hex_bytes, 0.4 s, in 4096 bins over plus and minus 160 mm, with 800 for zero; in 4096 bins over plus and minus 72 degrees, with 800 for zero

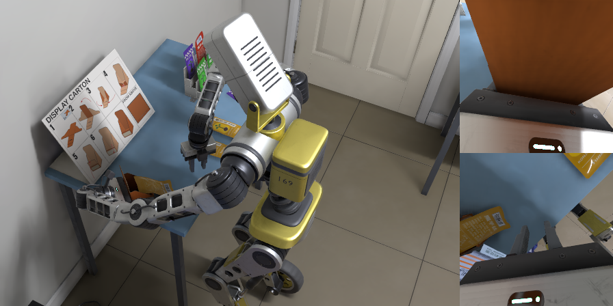R -85 1519 1254, -5 100 -2, 91 5 41, 32. L -261 1558 1179, 88 27 39, 40 0 -92, 83. Base. Camera 2363, 1 76 66, 100 -2 0

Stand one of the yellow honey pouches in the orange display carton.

87C5C79157408027FFB608008008008008008004B5800800800
